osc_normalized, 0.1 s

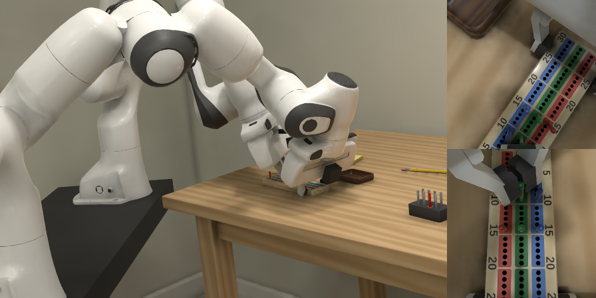R 600 57 15, -30 31 -90, 71 70 1, 55. L 531 121 39, 34 -6 -94, -18 -98 0, 3. Camera 678 -1610 501, -16 96 -22, 98 14 -11

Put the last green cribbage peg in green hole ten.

[0.000, 0.000, 0.000, 0.000, 0.000, 0.000, -0.12, -0.003, 0.003, -0.020, 0.000, 0.000, 0.000, 1.00]
